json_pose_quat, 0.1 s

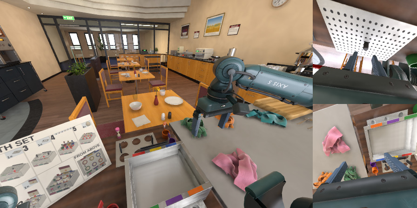R 322 -305 318, -2 0 -100, 2 100 0, 110. L 226 293 76, -49 0 -87, 0 -100 0, 42. Base. Camera 115 -30 582, 82 -29 -49, -33 -94 0
{"right": {"position": [0.322, -0.305, 0.318], "rotation": [0.008, -0.010, -1.000, 0.001], "gripper": 0.110}, "left": {"position": [0.226, 0.293, 0.076], "rotation": [0.002, -0.967, 0.001, 0.255], "gripper": 0.042}, "base": [0.000, 0.000, 0.000]}

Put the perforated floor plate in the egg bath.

{"left": {"position": [0.220, 0.293, 0.060], "rotation": [0.003, -0.967, 0.005, 0.255]}}
